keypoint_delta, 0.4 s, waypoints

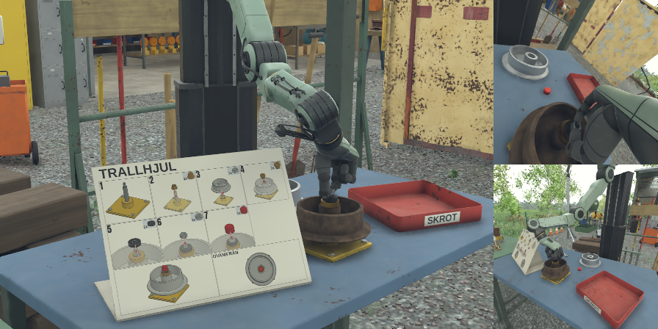R 204 483 1557, 2 100 3, 52 -3 85, 5, tips 22 38 128, 25 71 130, 8 54 76, -14 52 67. Base. Camera 614, 0 25 97, 100 0 0

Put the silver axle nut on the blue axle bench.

R500498500502500504497500496t502503499i500495498m500499501r500499500 B500500500
